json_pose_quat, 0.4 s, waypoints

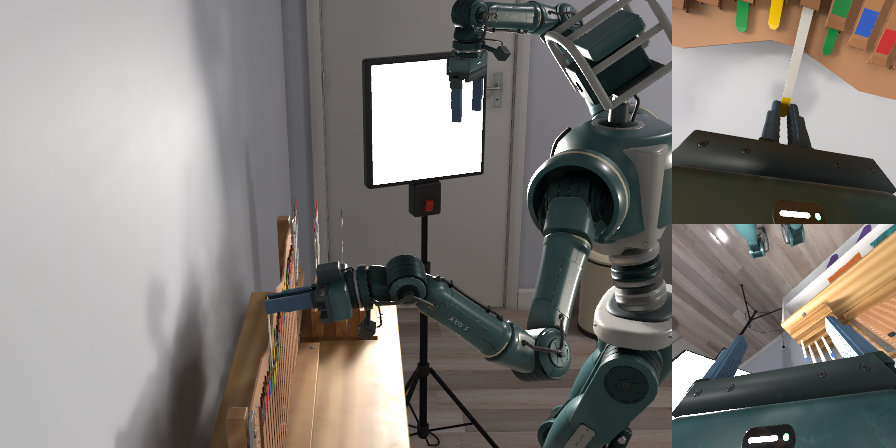R 352 -6 427, 0 0 -100, 0 100 0, 110. L 378 745 281, 87 46 -17, -47 88 0, 11. Base. Camera -302 1728 849, 47 -81 -35, -87 -49 -3
{"right": {"position": [0.352, -0.006, 0.427], "rotation": [0.000, 0.001, 1.000, 0.001], "gripper": 0.110}, "left": {"position": [0.378, 0.745, 0.281], "rotation": [0.625, -0.185, 0.742, 0.155], "gripper": 0.011}, "base": [0.000, 0.000, 0.000]}

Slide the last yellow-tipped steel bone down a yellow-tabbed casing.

{"left": {"position": [0.376, 0.744, 0.212], "gripper": 0.009}}
